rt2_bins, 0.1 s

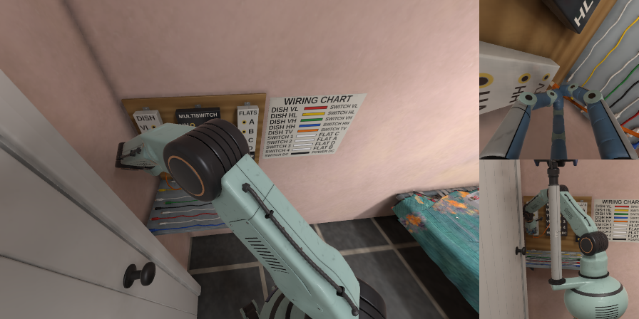R 642 267 1026, 58 -20 -79, -75 25 -61, 0, tips 0 -2 143, 9 3 145, -9 4 145. Base. Head -25 43. Camera 47 175 1544, 66 -31 -69, -42 -91 0

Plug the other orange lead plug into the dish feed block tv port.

0 128 128 128 128 128 128 191 128 128 128 128 128 128 128 128 128 128 128 128 128 128
